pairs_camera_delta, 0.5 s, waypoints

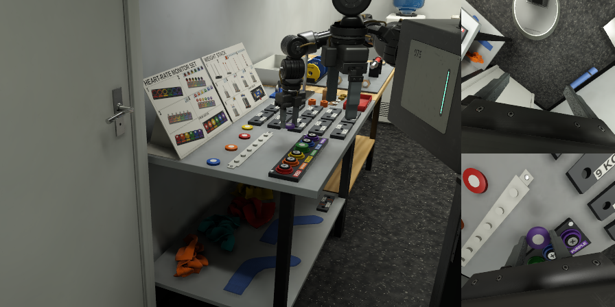R 217 -112 1768, -2 92 39, 83 -20 51, 45. L 220 -100 946, -1 92 39, 11 39 -92, 110. Base. Camera 656, 2 -92 -39

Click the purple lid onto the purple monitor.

R: position x=+87 y=+11 z=+5 rotation rx=-0.2 ry=-2.4 rz=-1.0 grip=-10 | L: position x=+0 y=+0 z=+0 rotation rx=+0.0 ry=+0.0 rz=+0.1 | base forward=+0 left=+0 turn_left=+0.0
